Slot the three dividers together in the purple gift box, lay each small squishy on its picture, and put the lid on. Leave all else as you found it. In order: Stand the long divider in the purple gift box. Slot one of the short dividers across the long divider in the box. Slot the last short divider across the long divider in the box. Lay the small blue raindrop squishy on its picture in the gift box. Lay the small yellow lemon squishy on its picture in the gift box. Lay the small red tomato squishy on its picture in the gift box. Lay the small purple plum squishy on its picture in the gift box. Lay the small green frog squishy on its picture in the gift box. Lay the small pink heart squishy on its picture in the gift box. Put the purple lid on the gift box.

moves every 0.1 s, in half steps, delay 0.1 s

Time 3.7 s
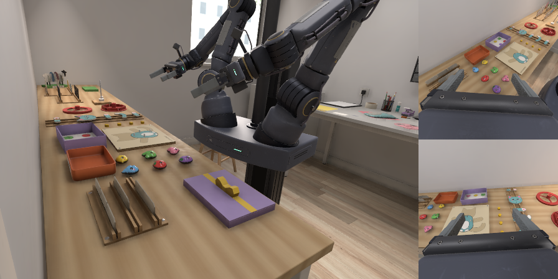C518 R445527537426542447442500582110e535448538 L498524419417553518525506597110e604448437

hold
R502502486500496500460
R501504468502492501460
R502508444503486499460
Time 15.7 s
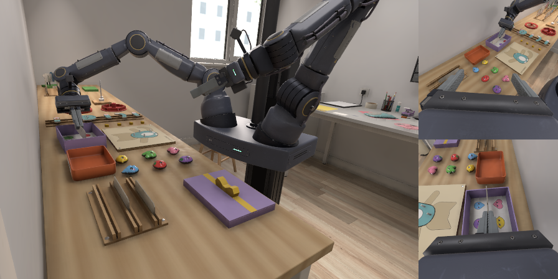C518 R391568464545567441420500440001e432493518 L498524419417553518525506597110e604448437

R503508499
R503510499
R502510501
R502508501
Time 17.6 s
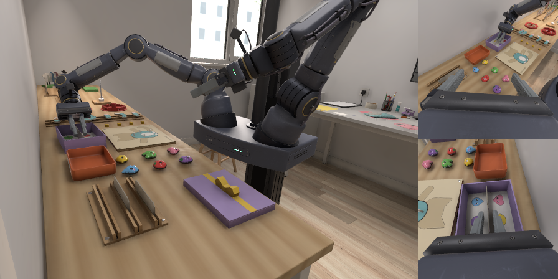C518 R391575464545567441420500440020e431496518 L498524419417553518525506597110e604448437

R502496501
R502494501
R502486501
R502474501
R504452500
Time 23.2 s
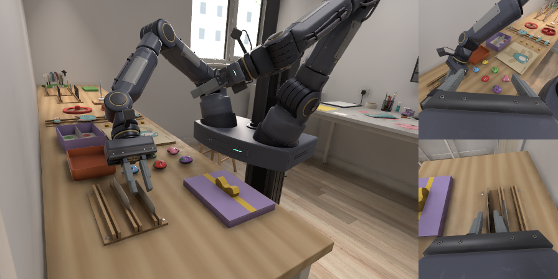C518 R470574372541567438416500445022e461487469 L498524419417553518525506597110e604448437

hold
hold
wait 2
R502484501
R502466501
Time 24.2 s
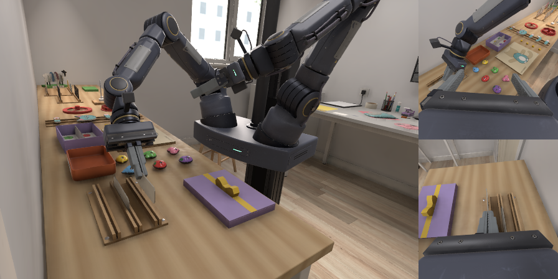C518 R470562372540567438416500446001e464480472 L498524419417553518525506597110e604448437

R453440558498524499500
R437472575500532500500
R430490583500536500500
R432496582500536500500
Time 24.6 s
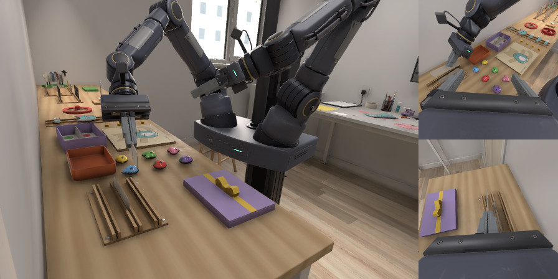C518 R460550384528567431408500462001e465467486 L498524419417553518525506597110e604448437

R432500582501536498500
R432500584500536500500
R432498584500536500500
R431498586500536500500
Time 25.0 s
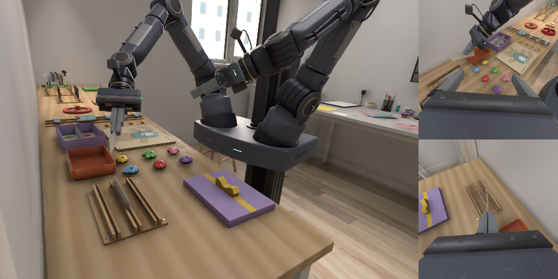C518 R445550402508567426401500489001e463461502 L498524419417553518525506597110e604448437

R431500586500536500500
R431500586502536501500
R430500588502536501500
R432500588500536500500
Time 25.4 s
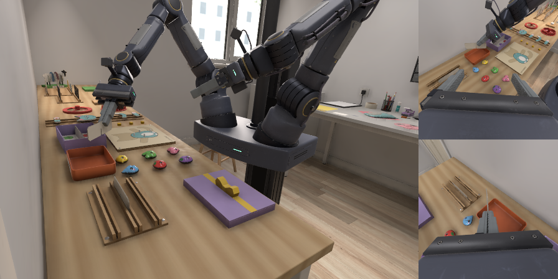C518 R429550421488567427401500517001e462457516 L498524419417553518525506597110e604448437

R431500590500538500500
R432498588500536500500
R433500587500536500500e487514571
R434500589500536500500e484520574
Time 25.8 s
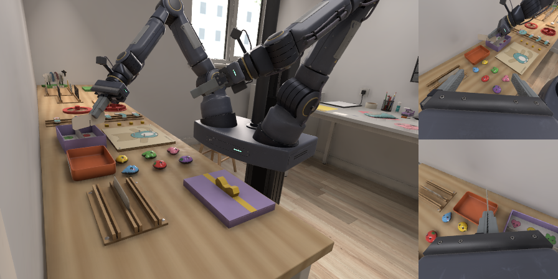C518 R414550440468567433410500543001e462457529 L498524419417553518525506597110e604448437

R434498589500536500500
R431498590500538500500
R434506589500536500500
R438516584500534500500
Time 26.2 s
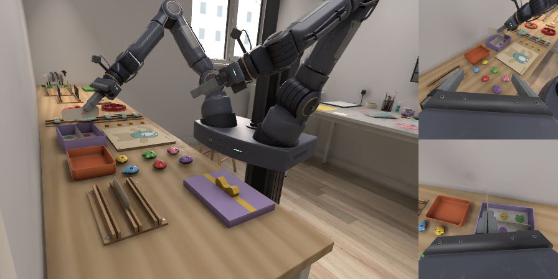C518 R399550460451567445426501567001e460460543 L498524419417553518525506597110e604448437

R454540563502526501500
R478554532501514503500
R492548514
R498532504
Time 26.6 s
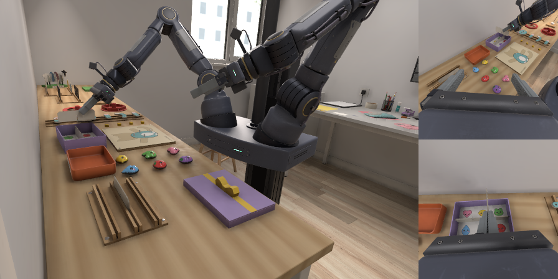C518 R389558473441567455439500579001e454467550 L498524419417553518525506597110e604448437

R503516499
hold
hold
hold
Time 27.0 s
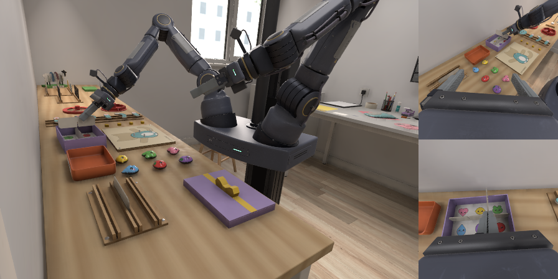C518 R388563474441567455440500580001e450472552 L498524419417553518525506597110e604448437

hold
hold
hold
R503498499
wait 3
R504502502
R504506502498502499500
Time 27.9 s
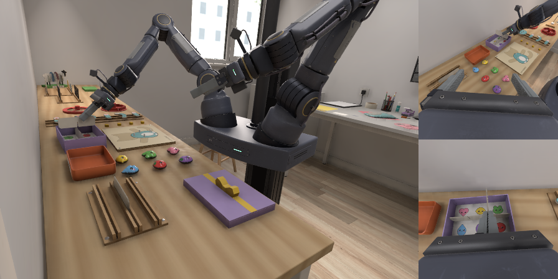C518 R388563473441567455440500580001e450472552 L498524419417553518525506597110e604448437

R502508501
R502508501500500500500
R502508501
R502510501
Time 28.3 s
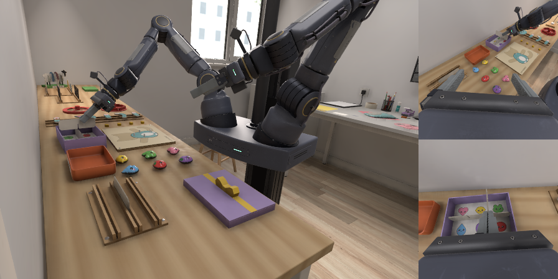C518 R388565473441567455440500580001e449474553 L498524419417553518525506597110e604448437

R502510501
R502510501
R502508501
R502510501
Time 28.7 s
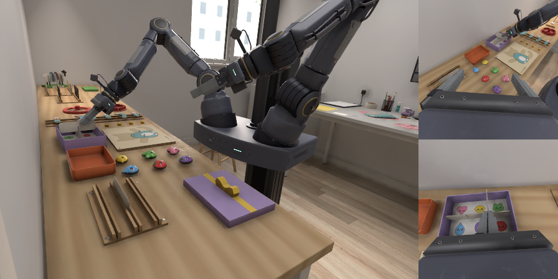C518 R388567473441567456440500580001e447476554 L498524419417553518525506597110e604448437

R502510501
R502508501
R502508501
R503510499
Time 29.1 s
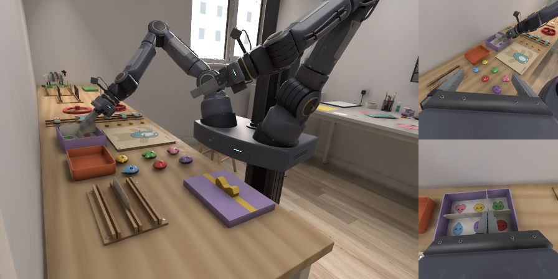C518 R388570474440567456440500580001e445479555 L498524419417553518525506597110e604448437

R502510501
R502508501
R502510501
R502510501
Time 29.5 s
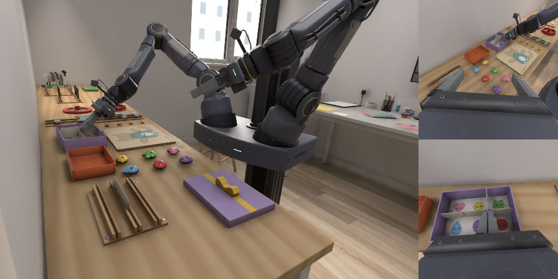C518 R389572473441567455440500580001e444482555 L498524419417553518525506597110e604448437

R502510501
R502508501
R502506501
hold
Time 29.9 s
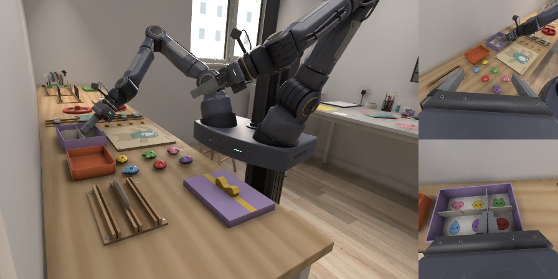C518 R389575473441567455440500580001e442484556 L498524419417553518525506597110e604448437

hold
R502498501
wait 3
R502498501500500500515
hold
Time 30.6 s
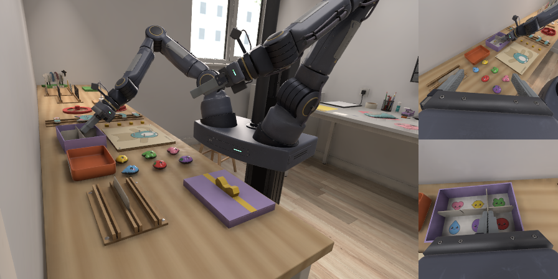C518 R389575473441567456440500580001e442484556 L498524419417553518525506597110e604448437

hold
hold
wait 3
R502500501
hold
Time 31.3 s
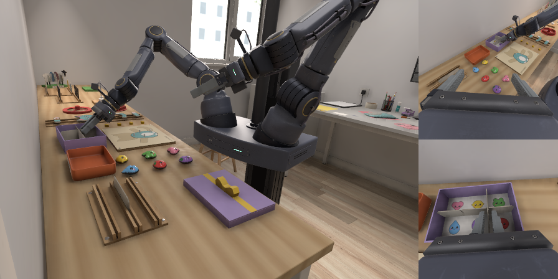C518 R389575473441567456440500580016e442484556 L498524419417553518525506597110e604448437

R502498501
R502490501
R502476501
R503460499
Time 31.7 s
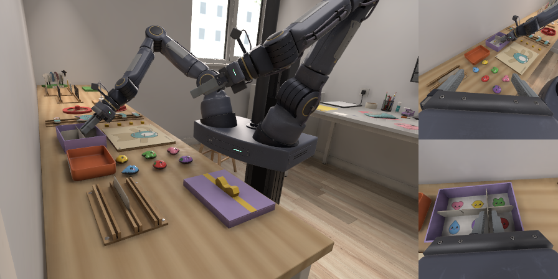C518 R388574474441567456440500580016e443484556 L498524419417553518525506597110e604448437

R503440497
R509426489500496500508
R524422469500486500500
R539434445500476500500
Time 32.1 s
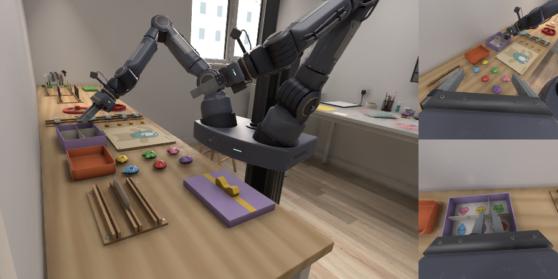C518 R389562472441567455439500579016e451471552 L498524419417553518525506597110e604448437

R548460427500470500500
R554484419500466500500
R558496416500464500500
R557498418500464500500
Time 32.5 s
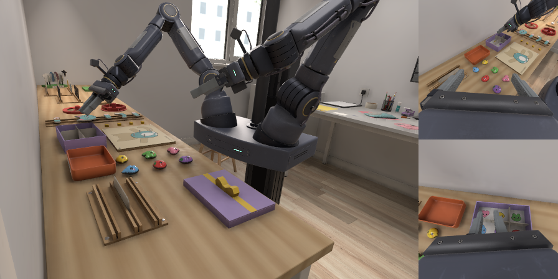C518 R399553457452567443423500564024e457462542 L498524419417553518525506597110e604448437

R558498416500464500500
R559498417500464500500
R559498417498464499500
R559498417498464499500
